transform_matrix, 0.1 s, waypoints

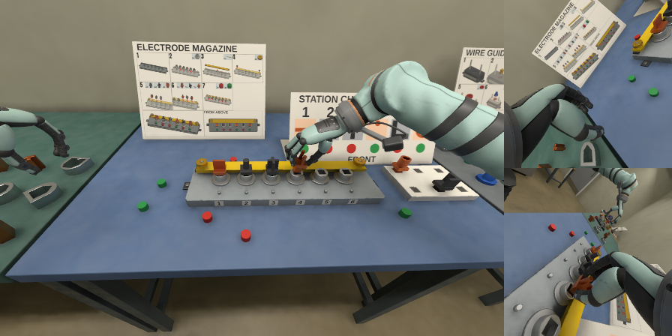R 612 -139 84, 15 14 -98, -2 99 14, 23, tips 13 22 104, 17 57 105, 3 57 105. L 563 342 137, 0 0 -100, -98 21 0, 35, tips 13 -15 105, 17 -63 106, 4 -63 105. Base. Head -3 18. Camera 294 -4 341, 76 -5 -65, -5 -100 2
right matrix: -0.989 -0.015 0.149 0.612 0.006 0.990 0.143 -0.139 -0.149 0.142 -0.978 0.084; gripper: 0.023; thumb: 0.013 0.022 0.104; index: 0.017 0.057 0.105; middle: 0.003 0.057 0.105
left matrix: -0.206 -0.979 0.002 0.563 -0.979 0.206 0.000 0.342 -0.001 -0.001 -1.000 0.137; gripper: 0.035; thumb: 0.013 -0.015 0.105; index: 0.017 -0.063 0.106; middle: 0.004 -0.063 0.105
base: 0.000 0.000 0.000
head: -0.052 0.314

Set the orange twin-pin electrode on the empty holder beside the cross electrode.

right matrix: -0.989 -0.016 0.149 0.611 0.006 0.990 0.143 -0.139 -0.150 0.142 -0.978 0.083; gripper: 0.009; thumb: 0.014 0.039 0.099; index: 0.017 0.046 0.102; middle: 0.004 0.051 0.104
left matrix: -0.206 -0.979 0.002 0.563 -0.979 0.206 0.000 0.341 0.000 -0.002 -1.000 0.137; gripper: 0.036; thumb: 0.013 -0.014 0.104
head: -0.053 0.318
